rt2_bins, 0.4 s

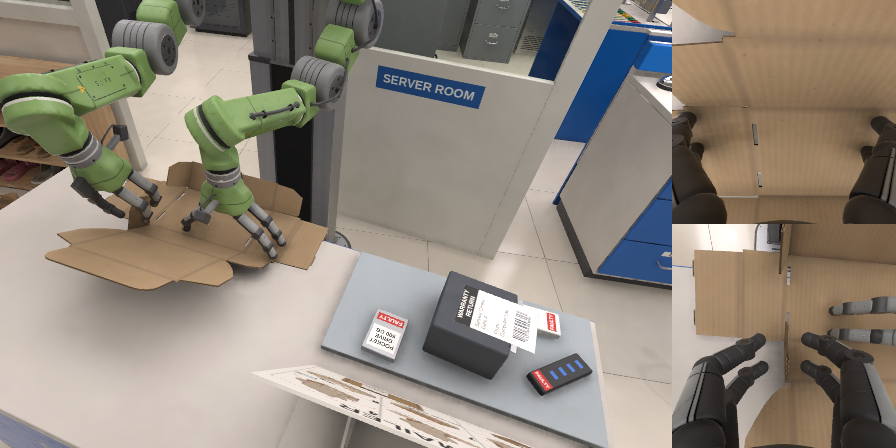R 532 -63 59, -30 7 -95, -7 99 10, 39, tips 18 -28 147, 18 27 147, -18 28 146, -18 -27 147. L 486 117 0, 1 0 -100, 0 -100 0, 126, tips 18 96 131, 18 -97 132, -18 -97 132, -18 96 132. Base. Camera 954 467 573, -70 -21 -68, -33 94 6

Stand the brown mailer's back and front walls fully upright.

0 128 133 128 104 126 113 207 128 134 128 128 123 128 128 123 128 128 133 128 128 128 128 128 128 128 0 128 128 128 128 128 128 128 128 128 128 128 128 128 128 128
